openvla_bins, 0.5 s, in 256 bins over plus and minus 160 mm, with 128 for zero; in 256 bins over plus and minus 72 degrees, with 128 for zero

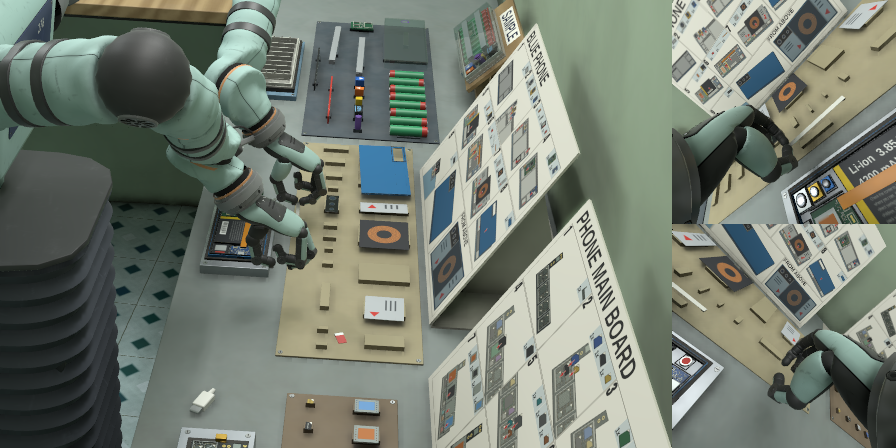R -72 60 1453, -5 86 51, 99 10 -8, 6, tips 14 26 91, 15 53 91, 5 36 63. L -54 -28 1641, -5 86 51, -100 -3 -6, 0, tips 15 -32 90, 16 -45 92, 5 -37 55. Base. Camera 853, 5 -86 -52

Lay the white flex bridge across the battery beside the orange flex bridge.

128 128 128 128 128 128 18 128 128 128 128 128 128 128 128 128 74 130 113 128 126 126 0 128 128 128 128 128 128 128 127 127 128 128 128
